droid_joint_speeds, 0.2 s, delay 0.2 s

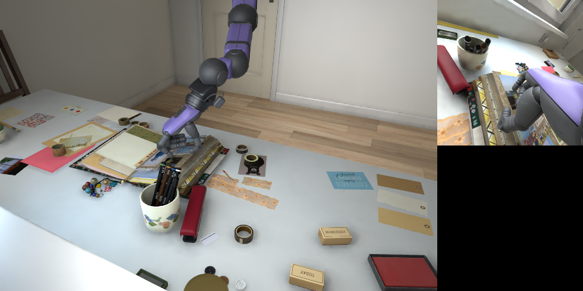R joints -19 51 30 41 -47 27, 713 111 64, 12 15 -98, 72 -69 -2, 22, tips 16 19 106, 16 77 106, 6 36 87, -9 32 78, -18 32 71. Torso joints 326. Base. Camera 1269 508 511, -76 -39 -52, -45 89 -1

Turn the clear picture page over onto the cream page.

[0.03, 0.02, -0.13, -0.09, 0.09, 0.09, 0.76, 0.000, 0.000, 0.000, 0.000, 0.000, 0.000, 0.000, 0.000, 0.000, 0.000, 0.000, 0.000, 0.000, 0.000, 0.000, 0.000, 0.000, 0.000, 0.00]
